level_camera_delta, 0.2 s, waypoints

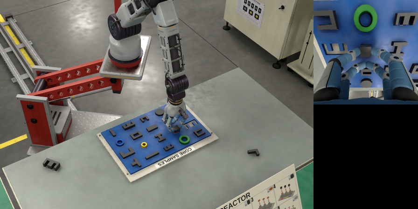R 98 1404 1334, 0 100 1, -84 0 -54, 21, tips 18 -19 147, 18 18 146, -18 6 142, -18 -5 142. Base. Camera 1443, 1 69 72, 100 -1 0

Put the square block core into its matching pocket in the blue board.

R499503500500500500486t501517493i497476490m500489495r500511495 B500500500
